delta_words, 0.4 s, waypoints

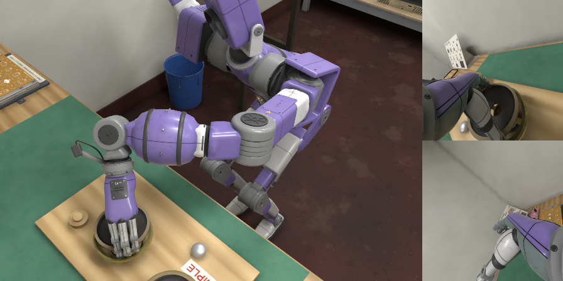R -304 390 906, -34 9 -94, -94 4 34, 96, tips 15 -12 123, 21 106 124, 4 106 125, -13 107 122. L -200 766 473, -1 100 -1, -19 1 98, 96, tips 15 18 119, 21 -112 121, 4 -110 123, -12 -106 121. Base. Camera 863, 0 72 70, 100 0 0

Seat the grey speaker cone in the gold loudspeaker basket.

R right 0 tipaway 0 L left 3 down 15 near 1 tipaway 0t500498500i500501500m500501501r500502500 B500500500
